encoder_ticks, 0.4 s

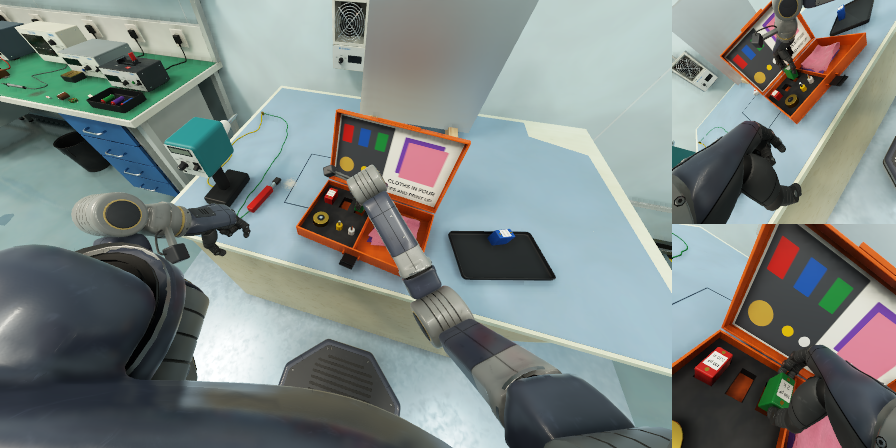R joints -22 43 -24 70 -12 -79 54, 584 74 77, 9 11 -99, 98 -16 8, 45, tips 15 15 124, 24 76 125, 6 76 126, -10 42 56, -22 42 51. L joints 107 28 -57 128 66 -110 -33, 298 339 142, 0 0 -100, -90 43 0, 33, tips 15 -14 124, 15 -80 126, 7 -44 74, -10 -40 66, -22 -39 59. Torso joints 523. Base. Camera 101 21 616, 55 16 -82, 28 -96 0
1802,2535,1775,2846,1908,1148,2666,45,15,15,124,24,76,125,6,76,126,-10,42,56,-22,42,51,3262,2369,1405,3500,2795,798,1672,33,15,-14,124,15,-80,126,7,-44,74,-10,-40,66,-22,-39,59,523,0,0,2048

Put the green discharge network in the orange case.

1804,2530,1775,2847,1906,1153,2667,31,15,30,122,23,68,124,6,68,124,-10,41,57,-22,42,51,3263,2368,1405,3500,2795,798,1672,34,15,-14,124,15,-80,126,7,-43,74,-10,-40,66,-21,-39,59,523,0,0,2048
